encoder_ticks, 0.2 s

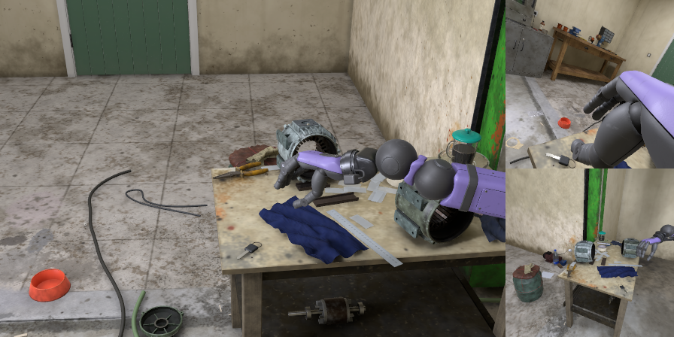R joints -25 -13 119 18 -39 13, 456 152 769, 47 28 -84, 88 -11 45, 39, tips 15 21 122, 21 75 123, 4 74 123, -13 75 119, -28 77 107. Torso joints 159. Base. Camera -120 1038 1395, 53 -70 -48, -80 -60 0
1762,1902,3401,2258,1607,2201,39,15,21,122,21,75,123,4,74,123,-13,75,119,-28,77,107,159,0,0,2048

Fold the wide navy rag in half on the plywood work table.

1772,1902,3385,2324,1544,2154,39,15,21,122,21,75,123,4,74,123,-13,75,119,-28,77,107,159,0,0,2048
